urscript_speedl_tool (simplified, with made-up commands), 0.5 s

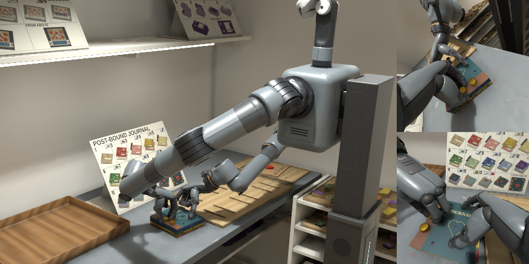R -36 760 1618, -37 85 -37, -66 4 75, 55, tips 19 -3 123, 28 95 125, 6 44 74, -13 41 65. L -92 757 1555, 4 100 2, -77 5 -64, 15, tips 15 -31 123, 25 -63 123, 6 -62 123, -13 -41 60. Base. Camera 806, 1 27 96, 100 -3 0

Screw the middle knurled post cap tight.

right: speedl(in_tool([0.000, 0.000, 0.000, 0.00, 0.00, 0.00]), a=5)
right: rq_move(116)
right: set_thumb([0.000, 0.000, 0.000])
right: set_index([0.000, 0.000, 0.000])
right: set_middle([0.000, 0.000, 0.000])
right: set_ring([0.000, 0.000, 0.000])
left: speedl(in_tool([0.000, -0.003, 0.006, -0.01, -0.07, -1.63]), a=5)
left: rq_move(208)
left: set_thumb([0.003, 0.005, 0.001])
left: set_index([0.000, 0.007, 0.002])
left: set_middle([0.000, -0.006, 0.001])
left: set_ring([0.000, 0.000, 0.012])
set_base([0.000, 0.000, 0.000])
